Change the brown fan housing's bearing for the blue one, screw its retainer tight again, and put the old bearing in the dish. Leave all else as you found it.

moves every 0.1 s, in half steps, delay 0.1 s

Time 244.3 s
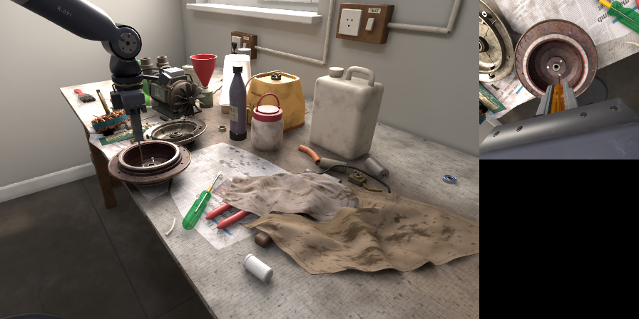C529 R437586431500600500544500410019e387472391

R501496498500594500500
R501498498500614500500
R499498497500616500500
R499498497500616500500
R499498497499618502500
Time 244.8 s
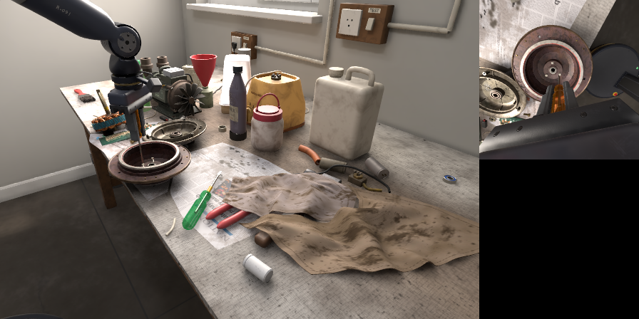C529 R437586431500600501465501406019e387472391

R499498497499618502500
R499498497500620500500
R498500499500618500500
R498500499500618500500
R498498499500618500500
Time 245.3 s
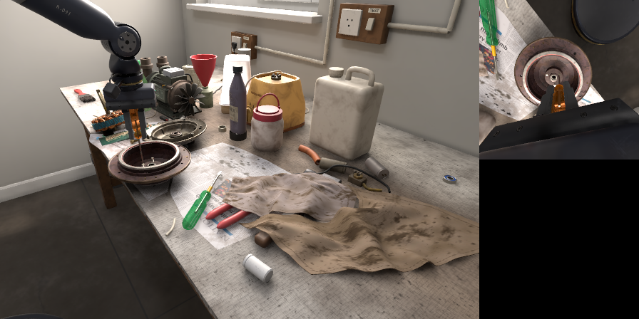C529 R437586431500600500400500502019e387472391

R496498498500618500500
R496498498500618500500
R498498499502618501500
R501498498502618501500
R501498498500618500500
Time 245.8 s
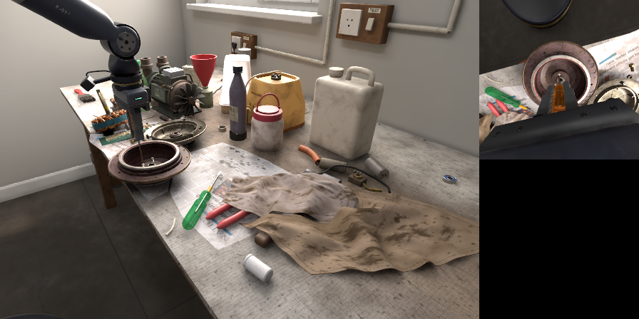C529 R437586431500600500448500586019e387471391

R498498499500618500500
R498498499500618500500
R498498499500618500500
R498498499500620500500
R500498500500618500500
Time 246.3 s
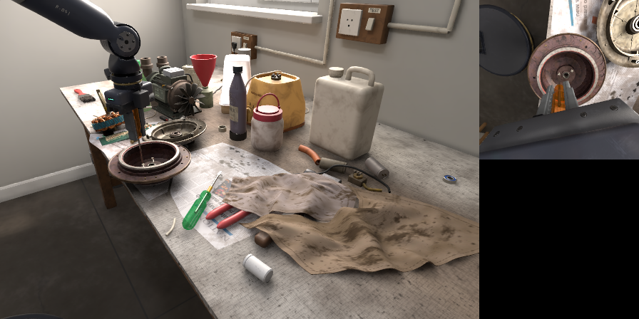C529 R437586431500600500564500577019e387471391

R501498498502618501500
R501500498502618501500
R501500498500618500500
R500498500500618500500
R498498499500610500500
